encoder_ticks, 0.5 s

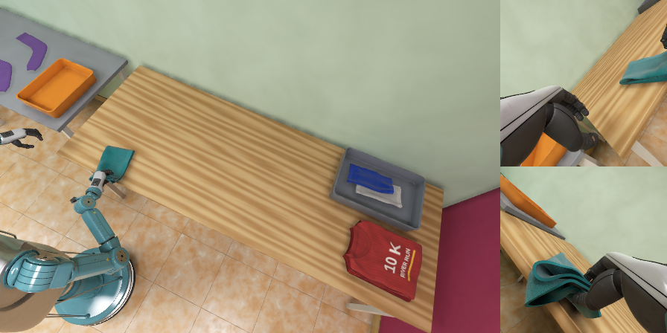R joints 24 22 -41 118 -17 -61 46, 536 -102 51, 49 7 -87, 86 11 50, 6, tips 14 32 125, 20 54 126, 1 54 126. L joints 59 58 -45 109 60 -54 17, 578 249 162, 23 -12 -97, -86 43 -26, 37, tips 15 -21 124, 21 -73 126, 4 -73 125. Torso joints 262. Base. Camera 186 -849 1296, 44 4 -90, 24 -97 8
2319,2303,1582,3389,1853,1350,2575,6,14,32,125,20,54,126,1,54,126,2716,2709,1540,3292,2727,1429,2241,37,15,-21,124,21,-73,126,4,-73,125,262,0,0,2048

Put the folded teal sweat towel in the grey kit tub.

2419,2287,1594,3410,1969,1223,2517,0,19,65,112,19,32,116,4,41,120,2715,2709,1540,3291,2726,1430,2240,37,15,-21,124,21,-73,126,4,-73,125,263,0,0,2048
